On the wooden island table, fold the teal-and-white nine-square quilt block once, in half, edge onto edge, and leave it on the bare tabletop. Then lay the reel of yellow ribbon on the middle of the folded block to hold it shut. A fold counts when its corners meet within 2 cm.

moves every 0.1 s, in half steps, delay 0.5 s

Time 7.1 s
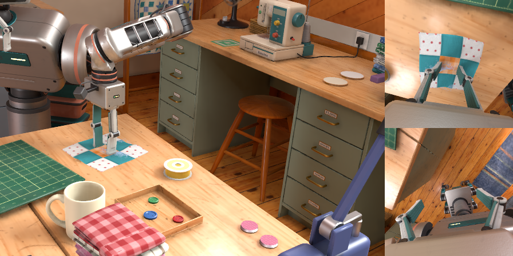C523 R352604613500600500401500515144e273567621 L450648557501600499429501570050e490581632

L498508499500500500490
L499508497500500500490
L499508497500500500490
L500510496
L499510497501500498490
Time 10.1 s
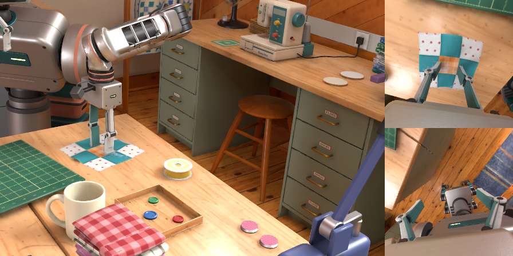C523 R352604613500600500401500515144e273567621 L448648557500600499429501570052e489580631

hold
hold
hold
L500500500
hold
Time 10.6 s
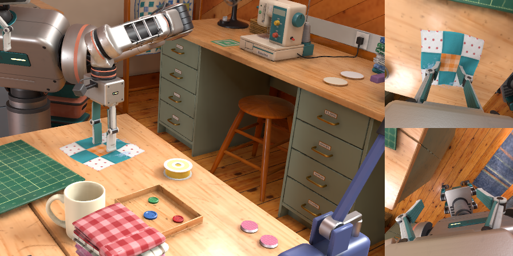C523 R352604613500600499401500515144e273567621 L450646559500600499429501570050e490580633

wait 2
L500504500502500501500
L502510501
L502514501
L502514501
L502512501
L500510500
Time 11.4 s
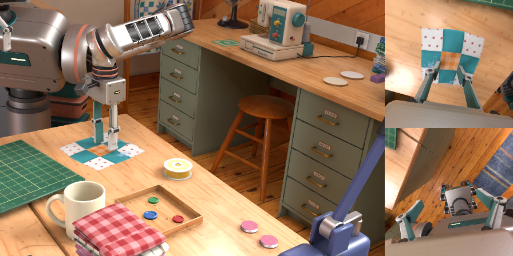C523 R352604613500600500401500515144e273567621 L450646559500600499429501570050e491580634

L500510500
hold
hold
L502508501
hold
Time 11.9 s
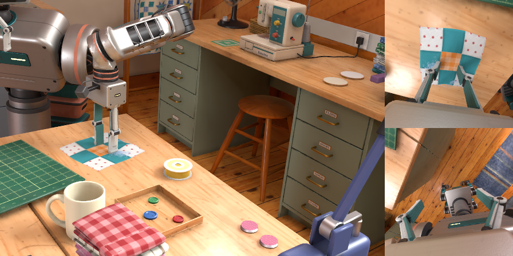C523 R352604613500600500401500515144e273567621 L451648560500600500429500570050e491581634

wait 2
L500508500502500501493
L498508499502500501490
L498506499500500500490
L498508499500500500490
L498508499500500500490
L498508496502500501490
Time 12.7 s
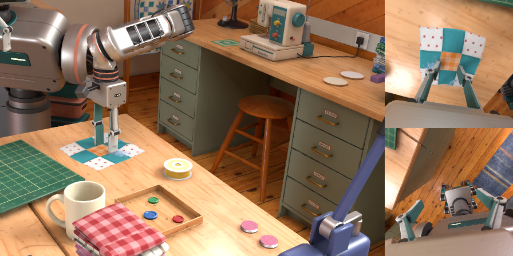C523 R352604613500600500401500515144e273568620 L451648560500600500429500570050e491581634

L498508496500500500490
L499510497500500500490
L499510497500500500490
L498510499500500500490
L499510497500500500490
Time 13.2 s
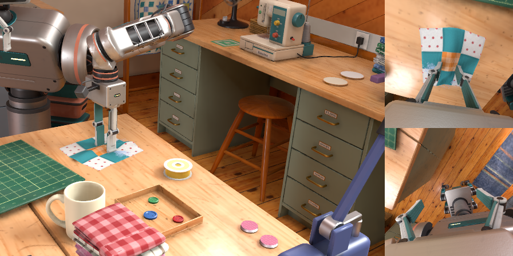C523 R352604613500600500401500515144e273567621 L450648559500600500429500570035e491581633

L499510497500500500494
L499508497502500501495
hold
L500506500
hold
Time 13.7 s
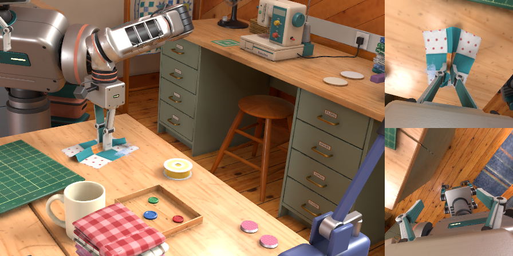C523 R352604613500600500401500515144e273567621 L450648559500600500429500570010e490581633

hold
L505498496500498500500
L510488492
L511472490
L507452492
L502438497498500499500
L501432498
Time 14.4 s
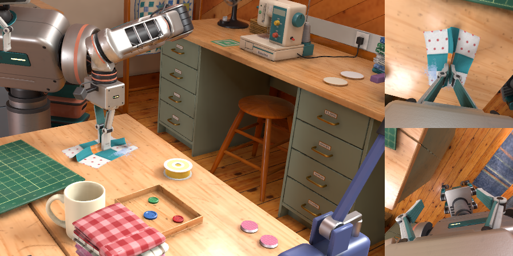C523 R352604613500600500401500515144e273567621 L450648559500600500429499570002e490581632

L500436500
L500442500
L500460500
L500478500
hold
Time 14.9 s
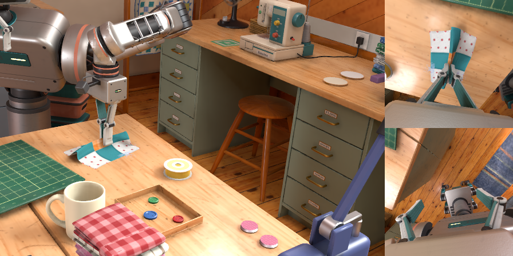C523 R352604613500600499401500515144e273567621 L451642557500600500428500570002e489578633

hold
hold
hold
hold
hold
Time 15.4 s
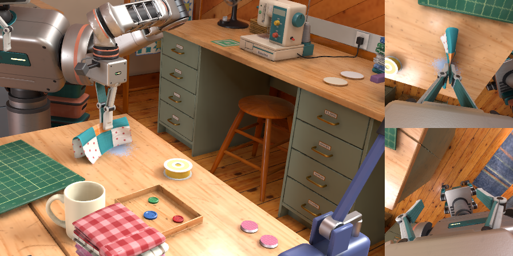C523 R352604613500600500401500515144e273567621 L451632557500600500428500570002e486573634

hold
hold
hold
L493492508e500502500
L485484514502500501500e501500503
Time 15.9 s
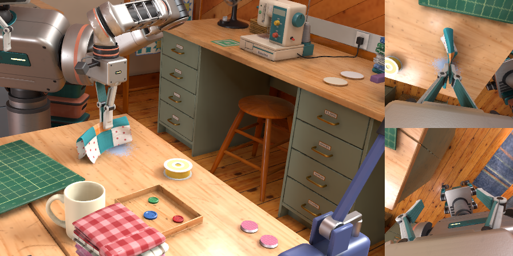C523 R352604613500600500401500515144e273567621 L451632557500600500428500570002e486573634

L471482529503500502500
L460484539505500503500
L458494542508500507500
L465502535510500511500
L484510516512500512500
L505512496513500513500
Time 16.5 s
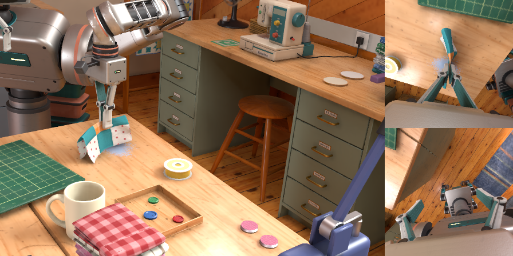C523 R352604613500600500401500515144e273568620 L450631558500600500429500570002e486573634

L522512478515500514500
L534510467516500516500
L540514461517500518500
L543518456517500518500
L543526456517500518500
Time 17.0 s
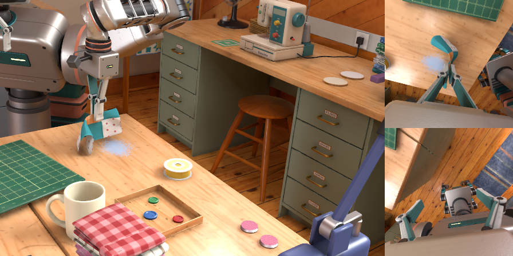C523 R352604613500600500401500515144e273568621 L444630565496600504429494570002e487573635

L545534457516500516500
L542542458516500516500
L541546459516500516500
L539548463516500516500
L534548467514500515500
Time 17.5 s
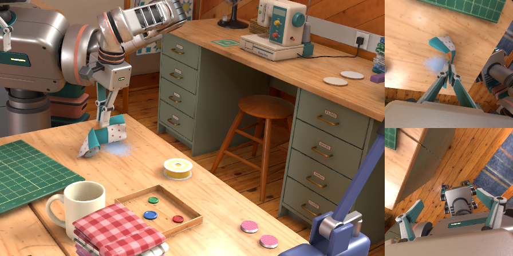C523 R352604613500600500401500515144e273567621 L449632559485598515430478568002e484574629

L528542473512500514500
L522534478512500512500
L514522485
L507514492
hold
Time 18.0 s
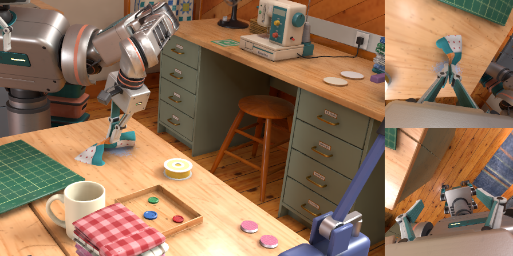C523 R352604613500600499401500515144e273567621 L458640551474593527434463565002e479579618

hold
hold
hold
L509500496500498500500
L517500491499498502500
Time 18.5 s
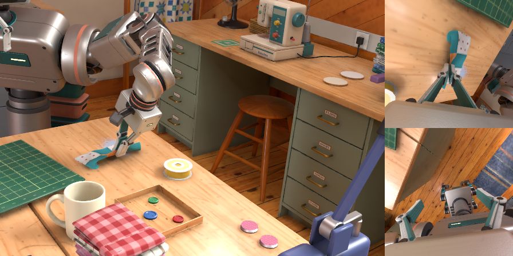C523 R352604613500600500401500515144e273567621 L462646547467588533437453562002e474585609

L525502489
L526504488
L520504491
hold
hold
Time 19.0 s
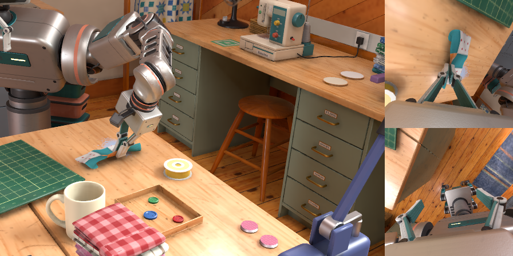C523 R352604613500600500401500515144e273568620 L462646547467588533437453562002e474585609

hold
hold
hold
L502494501501502498514
L503488499
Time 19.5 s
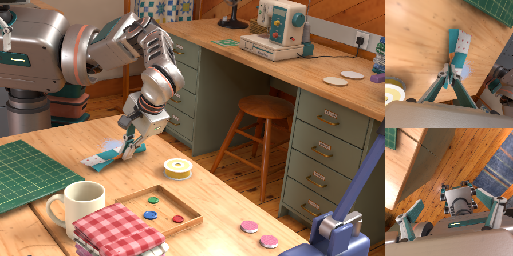C523 R352604613500600500401500515144e273568621 L466647545466588532437453561002e472587606

L509480494
L514474488
L522462483502500501500
L523454477
L515460479500500500500
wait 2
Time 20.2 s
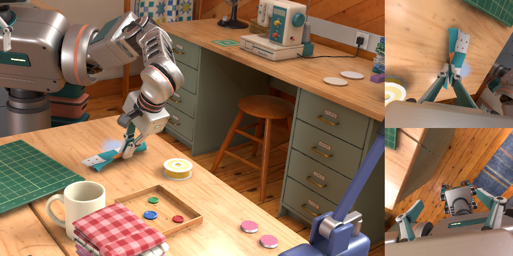C523 R352604613500600500401500515144e273567621 L467645545467588533437453562002e471586606

hold
hold
hold
hold
hold
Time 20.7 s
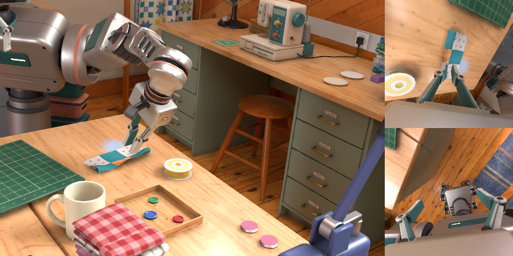C523 R352604613500600500401500515144e273568621 L470638541466588533437453562016e462590598

L506500509498500496484
L509502512494500491500
L514502520486500485500
L515500525476500478500e594438608
L515500530468500471500e607448625
L517500534464500467500
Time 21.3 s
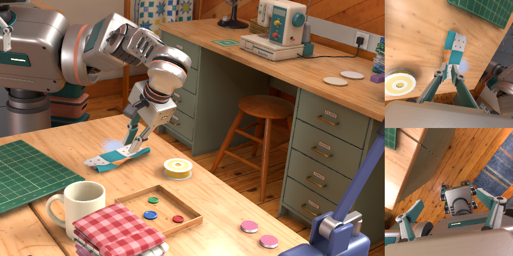C523 R352604613500600500401500515144e273568621 L470638541467588533437453562016e461590597

L518500536461500465500
L518502536461500465500
L514512532468500471500
L511524525477500479500
L509530512487500487500
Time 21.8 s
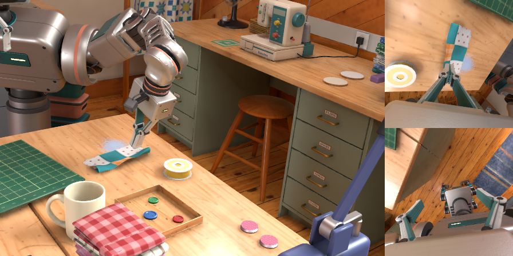C523 R352604613500600500401500515144e273568621 L473639545476594526433465565000e474581612

L514530499
L518526490
L520524482
L519526481
L516524484
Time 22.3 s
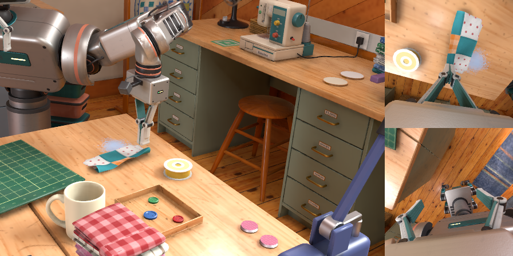C523 R352604613500600500401500515144e273567621 L476640552497600503429496570000e490579633

L512512488
L506494494
L502468497
L500448500
L500450500
